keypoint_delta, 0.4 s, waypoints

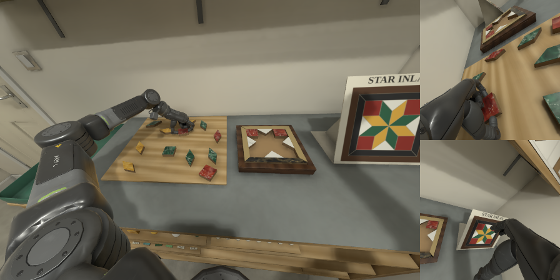R 409 62 278, 0 100 -1, 58 0 81, 96, tips 15 -12 123, 21 106 124, 4 106 125, -13 107 122, -28 104 102. L -172 438 561, 0 100 0, -98 0 -21, 28, tips 16 -17 107, 16 -76 108, 6 -44 71, -10 -40 63, -21 -40 57. Base. Head 36 35. Camera 1290, -5 66 75, 100 8 0

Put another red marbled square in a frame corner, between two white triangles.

R500500500 L510476496516500503486500496t501487496i502512496m500500495r500500495l500500497 B500500500
